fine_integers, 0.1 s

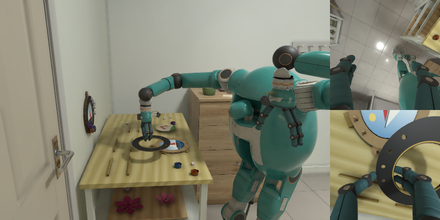R 468 -375 78, 1 -1 -100, 6 100 -1, 35, tips 0 -26 145, 12 26 146, -12 27 146. L 307 321 314, -1 0 -100, 0 -100 0, 126, tips 0 75 145, 12 -74 147, -12 -74 147. Base. Camera 975 855 619, -43 -86 -28, -89 45 0
46771,-37505,7821,956,31326,-121,3528,0,-2602,14545,1152,2611,14643,-1151,2661,14649,30746,32134,31366,31410,56,-178,12610,0,7514,14544,1151,-7405,14655,-1152,-7405,14655,0,0,0

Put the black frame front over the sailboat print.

41552,-39737,7727,-2425,31304,4,2040,0,-1738,14333,1152,2045,14533,-1152,1901,14452,30735,32145,31381,31423,53,-165,12610,0,7515,14544,1152,-7405,14655,-1152,-7405,14655,-15,3,-2
